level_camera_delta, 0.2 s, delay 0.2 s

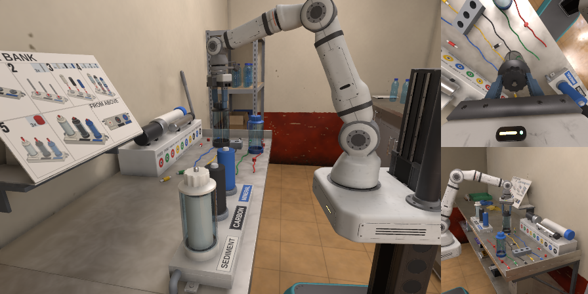R -7 149 1047, 1 100 -1, 61 -2 -79, 50. Base. Camera 413, -1 30 95, 100 3 0

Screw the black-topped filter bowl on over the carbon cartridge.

R497459406499439500490 B500500500
